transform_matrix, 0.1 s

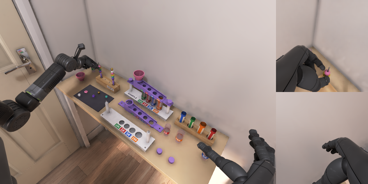R 470 -214 336, 58 76 -29, 81 -53 24, 96, tips 15 -12 123, 21 106 124, 4 106 125, -13 107 122, -28 104 102. L 506 537 133, 71 -18 -69, -25 -97 0, 8, tips 15 -30 125, 15 -63 126, 6 -44 69, -10 -41 61, -21 -40 55. Base. Camera 189 -222 659, 47 56 -68, 77 -64 2
right matrix: -0.031 0.814 0.580 0.470 0.373 -0.529 0.762 -0.214 0.927 0.240 -0.288 0.336; gripper: 0.096; thumb: 0.015 -0.012 0.123; index: 0.021 0.106 0.124; middle: 0.004 0.106 0.125; ring: -0.013 0.107 0.122; little: -0.028 0.104 0.102
left matrix: 0.664 -0.248 0.706 0.506 -0.171 -0.969 -0.179 0.537 0.728 -0.001 -0.685 0.133; gripper: 0.008; thumb: 0.015 -0.030 0.125; index: 0.015 -0.063 0.126; middle: 0.006 -0.044 0.069; ring: -0.010 -0.041 0.061; little: -0.021 -0.040 0.055
base: 0.000 0.000 0.000

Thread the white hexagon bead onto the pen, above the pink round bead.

right matrix: -0.031 0.814 0.580 0.470 0.372 -0.529 0.762 -0.214 0.928 0.239 -0.287 0.336
left matrix: 0.663 -0.255 0.704 0.480 -0.180 -0.967 -0.180 0.535 0.727 -0.007 -0.687 0.127; gripper: 0.016; thumb: 0.016 -0.025 0.125; index: 0.015 -0.069 0.126; middle: 0.006 -0.044 0.071; ring: -0.010 -0.041 0.063; little: -0.021 -0.040 0.057
